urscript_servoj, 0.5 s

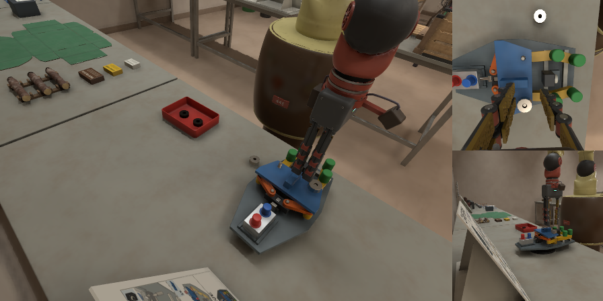R joints -24 13 40 96 1 30 118, 490 209 146, 0 0 -100, -100 8 0, 41. Torso joints 273. Base. Camera 888 255 504, -60 -39 -70, -61 79 8
servoj([-0.4228, 0.2326, 0.6977, 1.6842, 0.0109, 0.5207, 2.0624])
rq_move(176)
set_torso([0.273])
set_base([0.000, 0.000, 0.0000])

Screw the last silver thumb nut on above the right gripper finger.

servoj([-0.3203, 0.1476, 0.7316, 1.7877, 0.0021, 0.4687, 1.6111])
set_base([0.000, 0.000, 0.0001])
